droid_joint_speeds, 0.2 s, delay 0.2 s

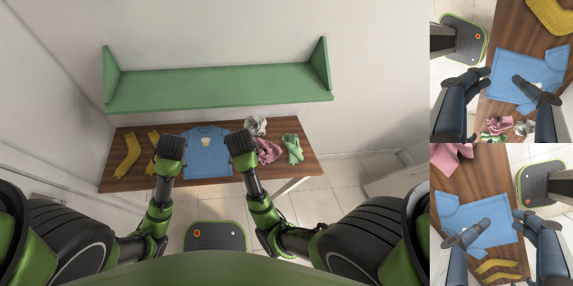R joints -28 0 134 -21 -99 -156, 426 -80 993, 0 0 -100, -100 9 0, 35, tips 0 -27 145, 12 26 147, -12 26 147. L joints -20 -5 140 -22 -100 -156, 407 147 994, 0 0 -100, 97 26 0, 35, tips 0 26 145, 12 -25 147, -12 -25 147. Torso joints 638. Base. Camera 101 0 1629, 52 0 -85, 0 -100 0

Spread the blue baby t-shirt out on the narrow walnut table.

[0.00, 0.01, 0.00, 0.00, -0.01, 0.00, 0.72, 0.000, 0.000, 0.000, 0.000, 0.000, 0.000, 0.000, 0.000, 0.000, 0.01, 0.00, 0.00, 0.00, 0.00, 0.00, 0.72, 0.000, 0.000, 0.000, 0.000, 0.000, 0.000, 0.000, 0.000, 0.000, -0.088, 0.000, 0.000, 0.00]
